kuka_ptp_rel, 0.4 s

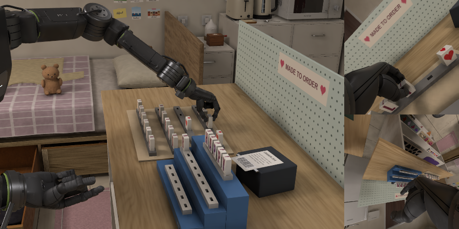R joints 32 102 -64 131 -113 -18 50, 453 -296 225, 94 23 25, 2 70 -71, 29, tips 12 11 104, 12 68 105, 5 37 62, -9 34 56, -18 33 50. L joints 89 57 -122 75 40 -27 78, 637 434 53, 18 5 -98, -94 -27 -19, 10, tips 13 -29 104, 20 -51 105, 5 -51 105, -8 -34 52, -17 -33 48. Torso joints 766. Base. Camera 650 -930 627, -9 92 -38, 99 10 1

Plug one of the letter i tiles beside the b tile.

R: PTP_REL {A1 -0.10, A2 -0.30, A3 -0.30, A4 -0.23, A5 0.07, A6 -0.19, A7 -0.43}
R: GRIP(29.1)
L: PTP_REL {A1 7.86, A2 2.52, A3 -0.71, A4 8.12, A5 4.31, A6 -7.06, A7 -3.81}
L: GRIP(0.0)
L: SET_ring({ring_x 0.1, ring_y 0.1, ring_z -2.7})
L: SET_little({little_x -0.3, little_y 0.0, little_z -1.9})
SET_torso({t1 2.5})
